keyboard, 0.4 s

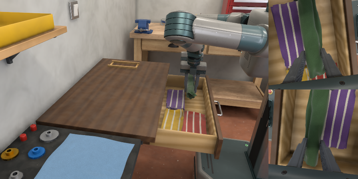R 352 545 1246, 2 99 -15, -97 5 22, 34. L 317 545 1092, 5 99 13, 97 -2 -23, 42. Base. Camera 1333, 0 45 89, 100 -1 0

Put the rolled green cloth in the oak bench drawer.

R> d6 f13 s1 x9 L> d6 f14 s1 x9
